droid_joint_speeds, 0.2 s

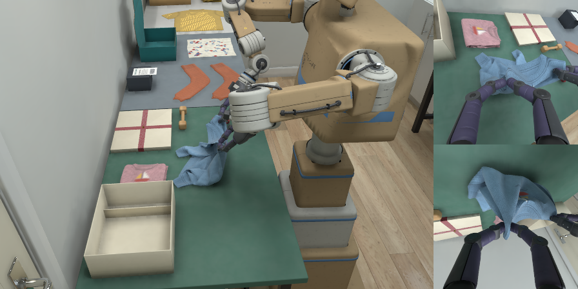R joints 90 23 -114 133 -50 -58 85, 369 -77 959, 59 39 -71, -24 92 31, 1, tips 0 -6 145, 0 11 146. L joints 91 19 -114 131 -54 -58 -89, 371 66 957, 59 -38 -71, -25 -93 29, 0, tips 0 9 144, 0 -6 144. Torso joints 557. Base. Camera 393 1046 1694, -1 -80 -60, -100 2 -1

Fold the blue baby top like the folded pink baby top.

[-0.21, 0.05, -0.06, 0.02, 0.18, -0.04, -0.19, 1.00, 0.000, 0.000, 0.000, 0.000, 0.000, 0.000, -0.22, 0.06, -0.06, 0.03, 0.18, -0.06, -0.17, 1.00, 0.000, 0.000, 0.000, 0.000, 0.000, 0.000, 0.002, 0.000, 0.000, 0.00]
